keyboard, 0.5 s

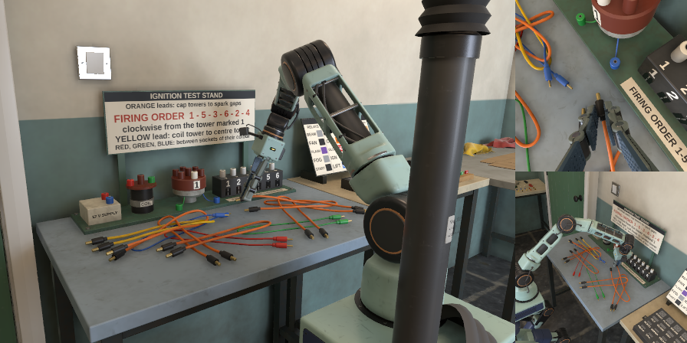R -24 339 1141, -37 92 -9, -28 -2 96, 13. Base. Camera 387, 0 23 97, 100 -2 0

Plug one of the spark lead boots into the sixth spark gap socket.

> d11 r58 w36 i24 q24 j2 x13
